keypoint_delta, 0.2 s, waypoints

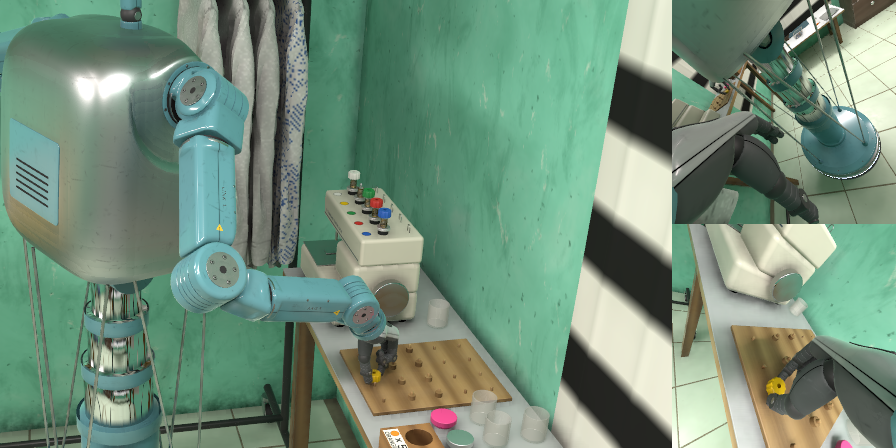R 136 967 1557, 0 100 0, 64 0 77, 11, tips 15 28 124, 16 64 125, 6 44 71. L -458 923 1982, -7 100 6, -62 -9 78, 96, tips 15 12 123, 21 -106 124, 4 -106 125. Base. Camera 1752, 3 40 92, 100 -6 0

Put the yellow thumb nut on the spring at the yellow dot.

R500489500507500509493500491t500505500i499495499m500500498 L500500500 B500500500
